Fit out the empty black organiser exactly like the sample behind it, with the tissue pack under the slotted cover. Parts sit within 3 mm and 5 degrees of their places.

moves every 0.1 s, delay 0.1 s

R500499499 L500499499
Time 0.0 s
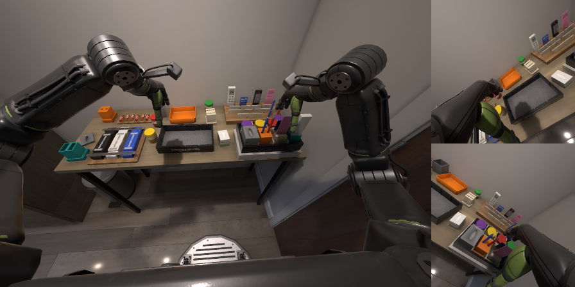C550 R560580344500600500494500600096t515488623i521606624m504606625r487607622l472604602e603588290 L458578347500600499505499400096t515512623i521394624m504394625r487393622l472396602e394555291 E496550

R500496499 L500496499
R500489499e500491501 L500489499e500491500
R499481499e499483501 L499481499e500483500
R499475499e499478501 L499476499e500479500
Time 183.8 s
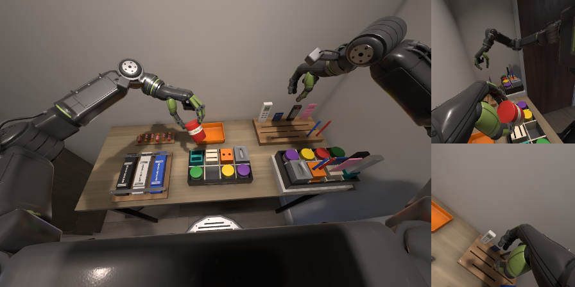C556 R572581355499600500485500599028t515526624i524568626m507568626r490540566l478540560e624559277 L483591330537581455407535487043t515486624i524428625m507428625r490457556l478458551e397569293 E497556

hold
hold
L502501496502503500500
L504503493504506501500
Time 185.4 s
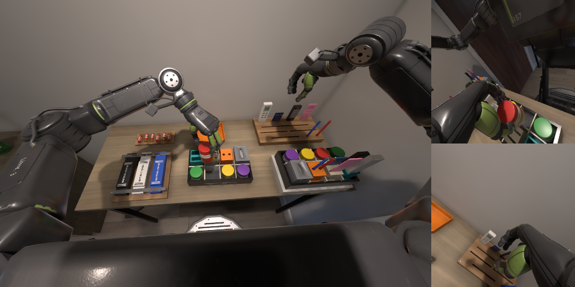C556 R572581356499600500485500599028t515526624i524568626m507568626r490540566l478540560e624559277 L494606314505598481417514554043t515486624i524428625m507428625r490457556l478458551e409569301 E497556

L510511484510515502500e513496507
L509512485509514502500
L507515487508512502500
L505518490506509502500
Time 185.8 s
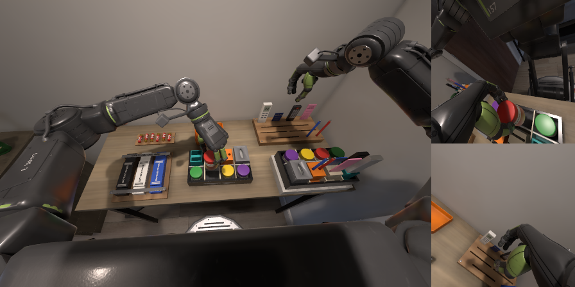C556 R571582356499600500485500599028t515526624i524568626m507568626r490540566l478540560e623559277 L498612308498600495431502572043t515486624i524428625m507428625r490457556l478458551e414568304 E497556

L502519495503504501500
L500517498
L499510499t500481497m499508498
hold
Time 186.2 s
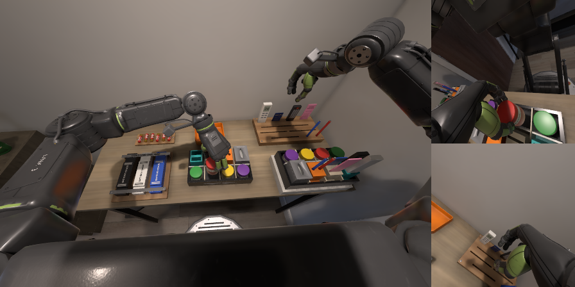C556 R571582356499600500485500599028t515526624i524568626m507568626r490540566l478540560e623559277 L499620307497600499435498576043t515486624i524428625m507428625r490457556l478458551e417572304 E497556

hold
hold
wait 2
L497498499
hold
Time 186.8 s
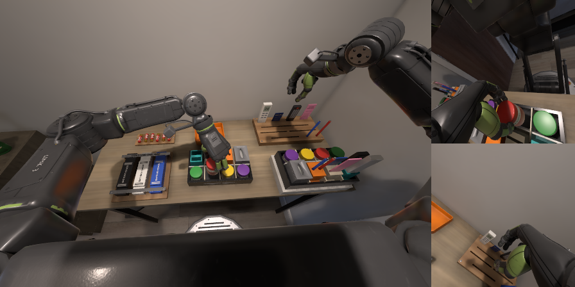C556 R571582356499600500485500599028t515526624i524568626m507568626r490540566l478540560e623559277 L500620307497600499435499576043t514486624i523428625m506428625r490457556l478458551e417572304 E497556

hold
hold
L498503498
L497507497
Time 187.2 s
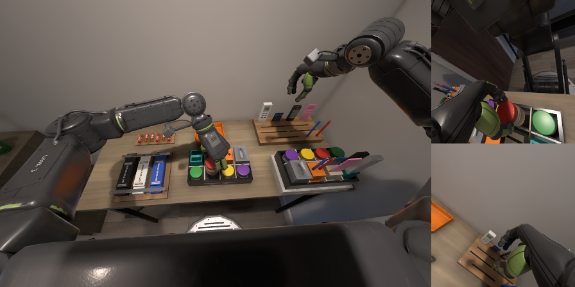C556 R571582356499600500485500599028t515526624i524568626m507568626r490540566l478540560e623559277 L499620307497600499435499576043t514486624i523428625m506428625r490457556l478458551e416572304 E497556

L497508497500500499500
L497507497
L498505498
L499503499
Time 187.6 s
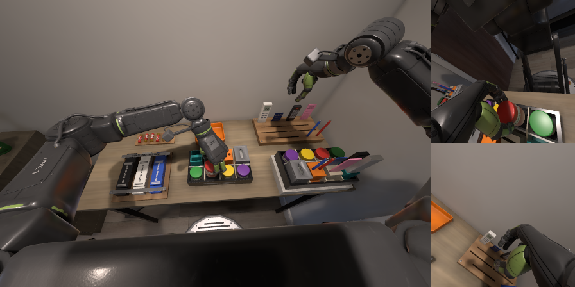C556 R571582356499600500485500599028t515526624i524568626m507568626r490540566l478540560e623559277 L498623306498600499435499576043t514486624i523428625m506428625r490457556l478458551e415574302 E497556

L499503499
L499505499
L499509499
L499513498
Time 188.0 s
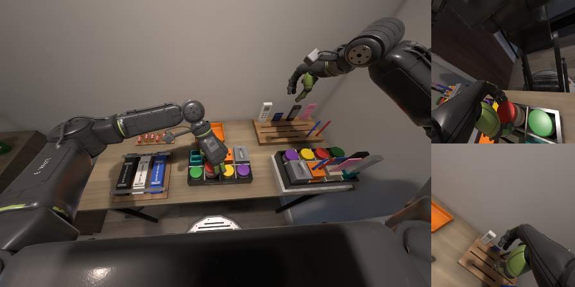C556 R571582356499600500485500599028t515526624i524568626m507568626r490540566l478540560e623559277 L498626306498600499435499576043t514486624i523428625m506428625r490457556l478458551e415575302 E497556

L499518498
L499520499e501507498
L499518499
L499514499
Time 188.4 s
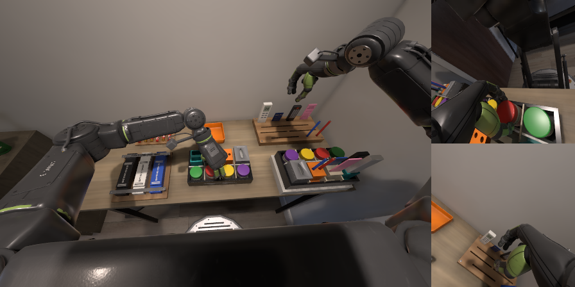C556 R571582356499600500485500599028t515526624i524568626m507568626r490540566l478540560e623559277 L498634306498600499435499576043t514486624i523428625m506428625r490457556l478458551e416579301 E497556

L499508499
hold
hold
R505497504501500500500t500501500i500499500m500499500 Lt502486498i499507499m500507498
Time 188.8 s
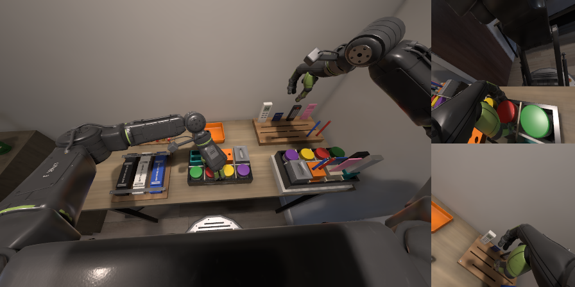C556 R571581356499600500485500599028t515526624i524568626m507568626r490540566l478540560e623559277 L498637306498600499435499576043t514486624i523428625m506428625r490457556l478458551e416580301 E497556

R511498511502501500500 L499498499t501495500i500502500m500502500
R519508519503502500500 Lt500501500i500499500m500499500
R525518525505501501500 L499497499t499503500i500497500m500497500
R528523527506501501500 L499488499t499505500i500495500m500495500
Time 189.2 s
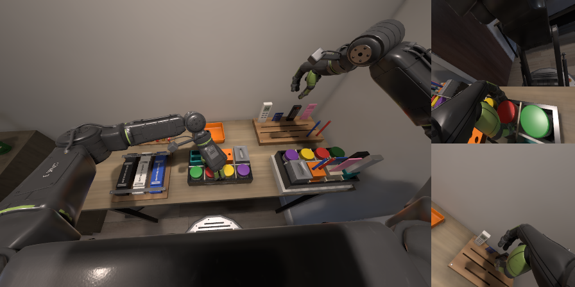C556 R578584362499600504486496599026t515526624i524567626m507567626r490540566l478540560e624560277 L498637306498600499435499576046t515488624i524427626m506426625r490457556l478458551e416580301 E497556

R529524528506502500500 L498479500500499499500t500506500i500489500m500490500r500502504l501502503
R529524528506502500500 L493479504500493499500t501502500i500492500m500493500r500501504l500501503
R527523528506502501500 L487483507500487500500t501498500r500502507l501502505
R528523528506502501500 L483487510500484500500m501499500l500501503
